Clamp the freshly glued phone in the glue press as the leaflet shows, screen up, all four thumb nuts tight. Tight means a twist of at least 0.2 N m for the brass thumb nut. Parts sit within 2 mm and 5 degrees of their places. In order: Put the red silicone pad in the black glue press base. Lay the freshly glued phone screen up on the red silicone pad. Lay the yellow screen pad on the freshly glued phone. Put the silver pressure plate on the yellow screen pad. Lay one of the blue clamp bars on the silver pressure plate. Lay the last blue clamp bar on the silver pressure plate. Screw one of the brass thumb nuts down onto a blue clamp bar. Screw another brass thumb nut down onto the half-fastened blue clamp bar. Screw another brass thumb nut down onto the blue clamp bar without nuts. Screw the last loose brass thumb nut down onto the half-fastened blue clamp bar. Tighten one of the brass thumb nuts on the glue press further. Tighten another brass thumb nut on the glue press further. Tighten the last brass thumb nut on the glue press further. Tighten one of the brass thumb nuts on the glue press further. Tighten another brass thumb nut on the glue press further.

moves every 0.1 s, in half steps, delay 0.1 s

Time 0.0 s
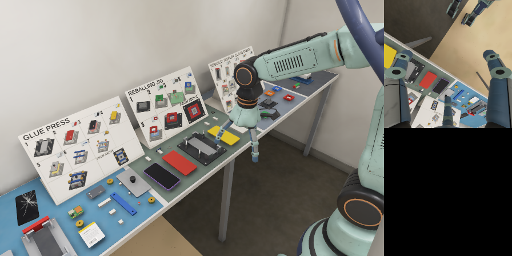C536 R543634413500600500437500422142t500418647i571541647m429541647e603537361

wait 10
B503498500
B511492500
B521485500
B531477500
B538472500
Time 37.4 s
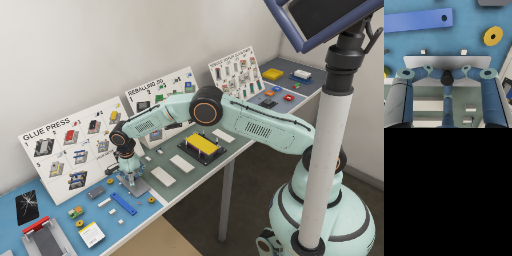C536 R438702434500600500476500597019t500481632i515508632m486508632e515602420

R505424503t500507497i491495494
R515412510t500508496i490495493m511493493
R545426534t500509495i489494492m512493492
R579454555i488493491m513492491
R595478567
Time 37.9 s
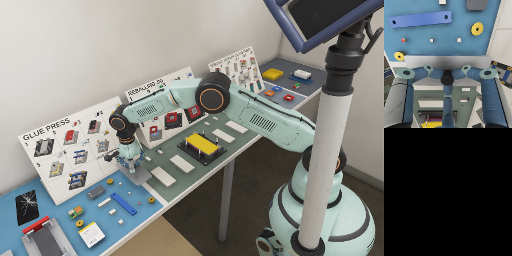C536 R443684438500600500476500597018t500481632i514508632m486508632e521588421

R597492568
R597498568
R598498569
R598498569
R600498570
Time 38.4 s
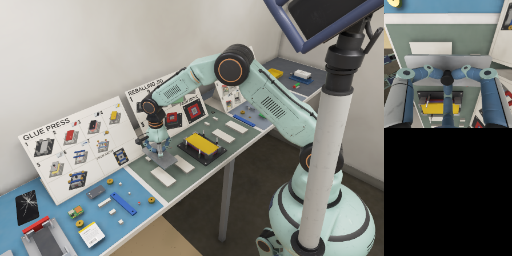C536 R469682457499600500476500597018t500481632i514508632m486508632e536571430

R598498569
R597498568
R597498571
R595498569
R590506563
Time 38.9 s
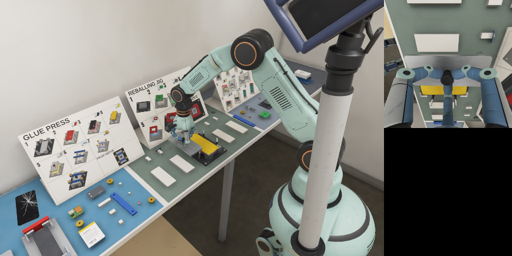C536 R495682476499600500476500597018t500481632i514508632m486508632e549564438

R579514555
R552526537
R525532517
R507522505
hold
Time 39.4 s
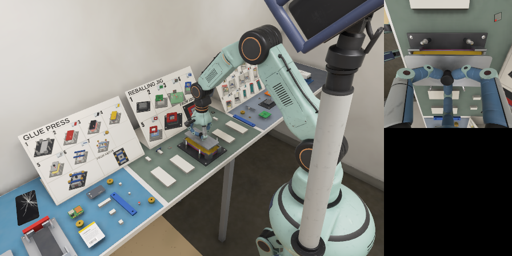C536 R513687489500600500476500597018t500481632i514508632m486508632e555564445

hold
hold
Rm511492491
hold
hold
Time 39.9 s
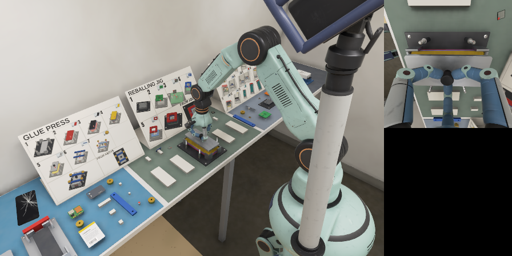C536 R513688489500600500476500597018t500481632i514508632m486508632e555564445

R499502502499500502500
R499508502496500502500
R500512500496502502500
R500512500
R500512500499500502500
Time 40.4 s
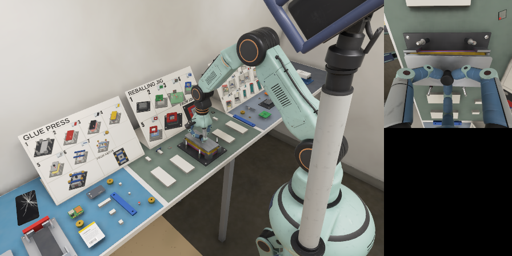C536 R513691489499600498477502597018t500481632i514508632m486508632e554565446

R500510500
R502508497
R505506496
R506504499501500498500
R503502502501500496500
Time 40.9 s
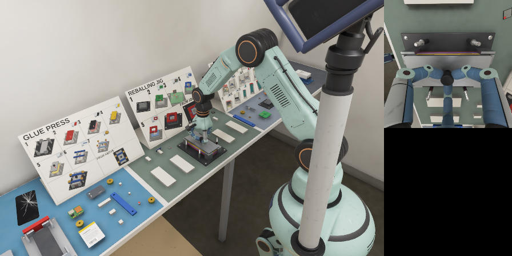C536 R513693488498600498477502597018t500481632i514508632m486508632e554567447

R500502503502500494500
R499500502
R497500500501500498500t500509494m511492493
hold
hold
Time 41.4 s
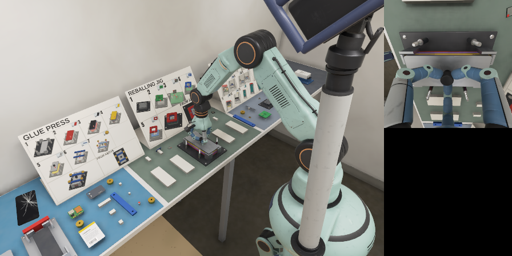C536 R513694489502600499476502597018t500481632i514507631m486507632e553568447

Rt500507496i491496494m508494495
Rt500503499i497498498m503498498
Rt500499500i501500500m499500500
Rt500497500i503501500m498501500
Rt500495500i504502500m496502500
R500502500t500494500i506505500m493505500
Rt500496500
Rt500499500i503503501m496503500
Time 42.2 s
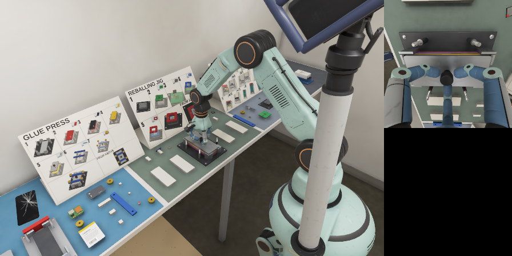C536 R513694489502600499476502597031t500474633i520511632m481511632e553568447

Rt500501500
hold
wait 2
R500474500
R507448505500498500500t500494500i505503500m495503500
R532442525500486500500
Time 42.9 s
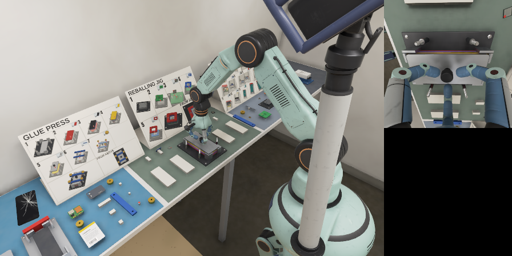C536 R513690489502600499476501597035t500475633i522513633m478513632e553567447

R560454547500472500500
R582474567500464500500
R593492577500458500500
R597500578500456500500
R599500579500456500500
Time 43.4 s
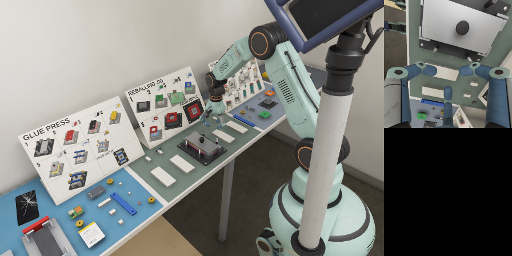C536 R532682505501600499448501586046t500469633i527515633m473516633e564562449

R597500578500456500500
R597500578500456500500
R599502579500456500500
R599500579502456501500
R597502578502456501500
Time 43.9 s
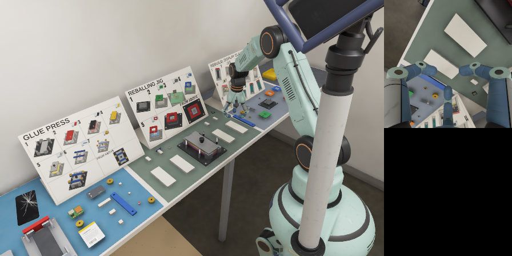C536 R558682527500600499418501557046t500469633i527515633m473516633e575566460

R594510575503458500500
R575538560501466498500
R553562542501476498500
R526566523503486500500
R505552506
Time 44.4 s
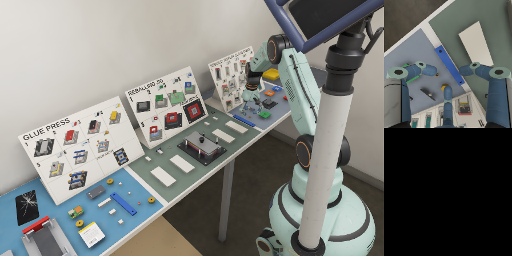C536 R578691543500600499404500529046t500469633i527515633m473516633e585577473

R500528500
R500510497
hold
hold
hold
hold
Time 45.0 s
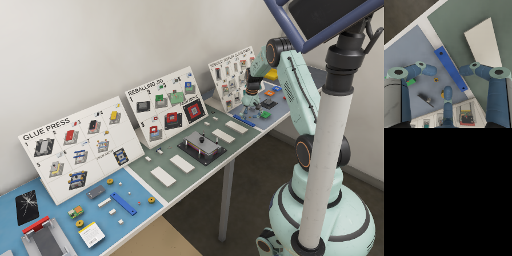C536 R578696543500600500404500528046t500469633i527515633m473516633e585580475

hold
R499516502
R499530504
R499536504
R499534502
R499530502500500500500
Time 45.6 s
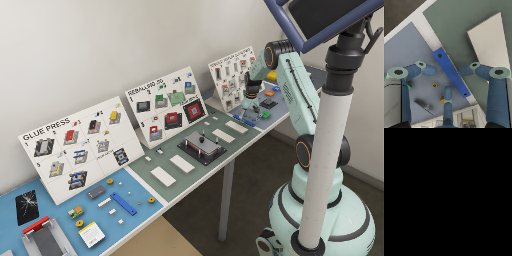C536 R578703544500600500404500528046t500469633i527515633m473516633e585584478

R500524500
R500514500
hold
Rt500504501i496498501m504498501
R501506498
hold
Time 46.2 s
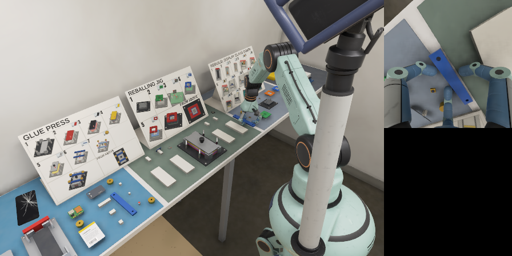C536 R578706544500600500404500528045t500470632i526515632m474515632e585587479

Rt500505500i496498500m504498500
Ri496498500m504497500
Rt500504500i496498500
Ri501500501m504498501
Rt500497501m504498501
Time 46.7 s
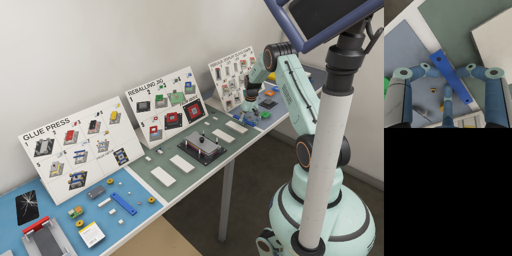C536 R578706544500600500404500528032t500476632i521512632m480511632e585587479

hold
Rt500497500m504498500
Rt500501500i499500500m501500500
Rt500504499i496498498m503499498
Ri495498498m504499498
Rt500503499
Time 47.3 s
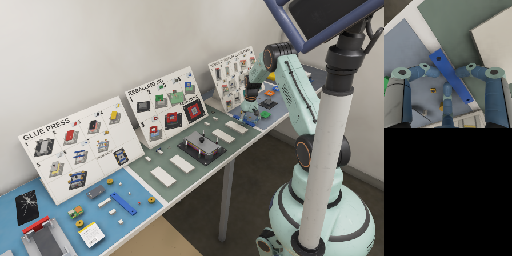C536 R578706544500600500404500529030t500476632i521512632m482509632e585587479

hold
hold
R500488500
R500468500
R500438500
R495416497500502500500t500502500i497498499m503499499
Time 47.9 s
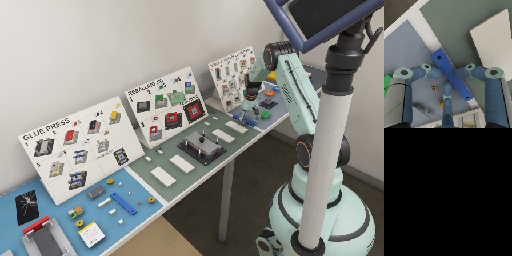C536 R578703544500600500404500528025t500478631i519511631m485508631e585585478

R474404484500514500500
R450414467498530499500t500503501i498499502m502499502
R424446449498546499500t500504501
R404480435500556500500t500504501i498499502m502499502
R395498431499562502500t500504501i497498501m503498501
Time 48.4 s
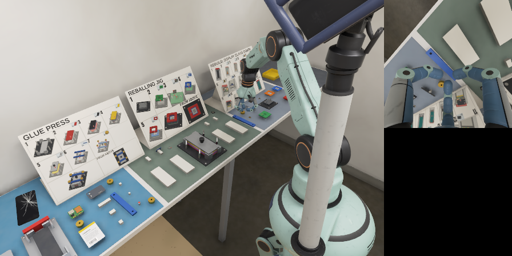C536 R568682537500600500412500548018t500482632i516509632m488507632e581570467

R395500431499562502500t500504500i496498500m504498500
R395500431499562502500t500504500i496497500m504497500
R393500430499564502500t500504500i496497500m504497500
R393500430500564500500t500504500i496497500m504497500
R394502428500564500500t500504500i496498500m504498500
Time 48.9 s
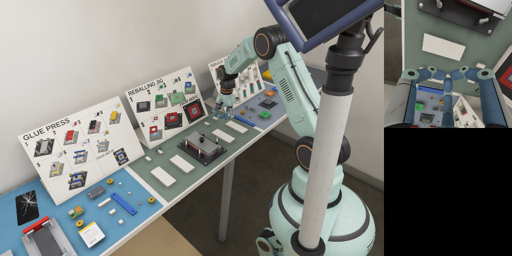C536 R540682517500600501454499589006t500488632i511506633m492504633e568565456

R397500430499562502500t500505500i495498500
R396500432499562502500t500505500i495498500
R401504436499560502500t500501499i498499499m503498498
R410510440499554502500t500504497i495497496m506496495
R438522459499538502500i494496495m507495495
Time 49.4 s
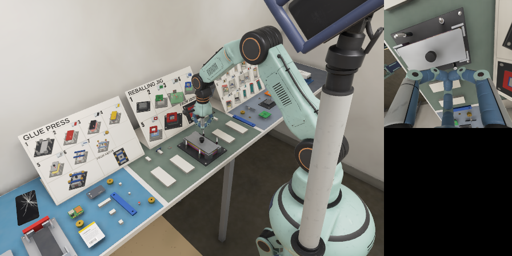C536 R512682498501600500510500599000t500492634i507504634m494504634e556565447

R467530477499522502500t500505497m507496495
R489520492
hold
R500500500
hold
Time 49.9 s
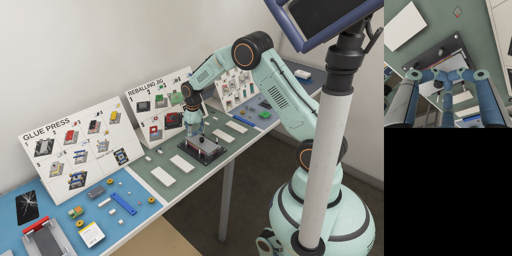C536 R503687492500600500529500596000t500492633i507504633m495503634e550569446

hold
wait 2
R513482509500504500500t500502498i496498497m504498496
R529466521500506500500t500492500i506504499m494504499
R558474539500510500500t500481500i516510499m482510499
R587490556500516500500t500479501i519511500m479512499
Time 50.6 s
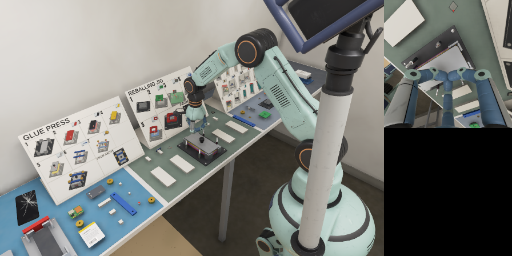C536 R507682495500600500532500595005t500488633i509505632m492505633e553566446

R599500567500518500500t500484501m484509500
R604500571501520498500
R605500569501520498500i503502500
R605500569500520500500t500499499
R607500570500520500500t500500499
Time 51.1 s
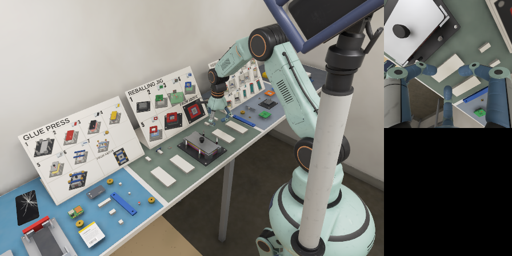C536 R534682514499600500549500587046t500468634i526515633m474515633e565565454

R605500569501520498500
R604500571501520498500
R605500569501520498500
R605504569501520498500
R598512566501518498500
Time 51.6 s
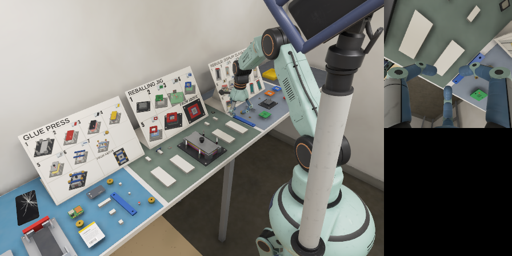C536 R563682533499600500564501577046t500469633i527515633m473515633e578568464

R579540551501514498500
R554564535501510498500
R526566518
R507552505
R500528500
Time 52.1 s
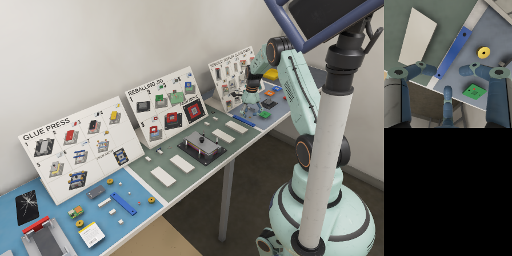C536 R578695544500600500571500570046t500469633i527515633m473515633e585579475

hold
R500500500
hold
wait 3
R500520500
R502540501
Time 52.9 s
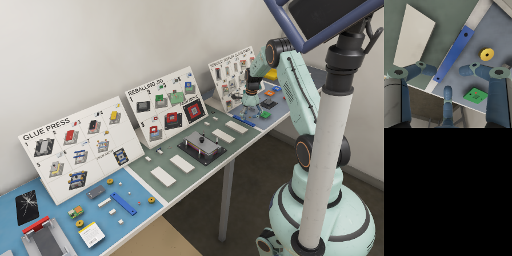C536 R578697544500600500571500570046t500469633i527515633m473515633e585581476

R502546501
R502538501t500504500i496497500m504498500
R502522501
R503508502501500498500i496498500m504498500
R505504503502500497500t500505500i496498500m504498500
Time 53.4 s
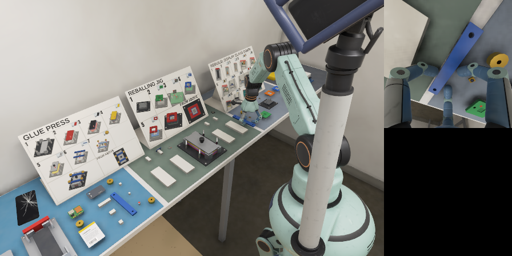C536 R579706544500600500571500570039t500472633i523513632m476514632e585587479

R505504503502500497500t500505500i496498500m504498500
R507504505504500498500i496498500m504498500
R507504505504500498500t500498500i496498500m504497500
R505504503503500495500i501500500m504497500
R504504505m504497500
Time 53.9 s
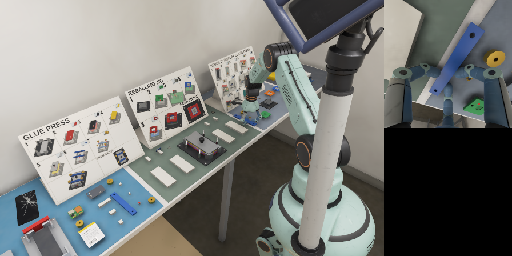C536 R580706545502600503571496570029t500475632i518511632m482511632e585587479

Rm504498500
R502504501t500499501m504498500
Rm504498500
Rm504497500
hold
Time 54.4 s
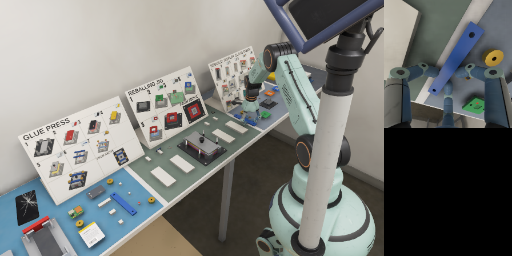C536 R581706546504600504571495570028t500473632i520511632m487509632e585587479

Rm504497500
Rm504497500
Rm501498500
Rt500503501i499500500
R502502501499500502500t500502501i500501500m496501500
R503498502497500505500t500501500i502502500m490504500
R505496503495500504500t500499500i504502500m487505500
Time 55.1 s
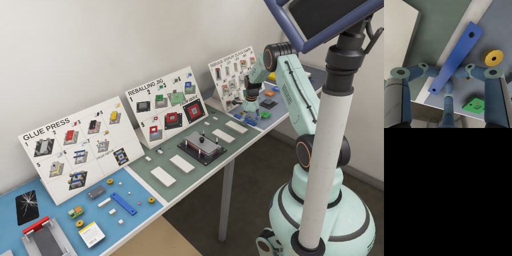C536 R581706546503600503571496570026t500473633i520511632m489508633e585587479

R505496503495500504500m489505500
R503496502498500503500
hold
hold
hold
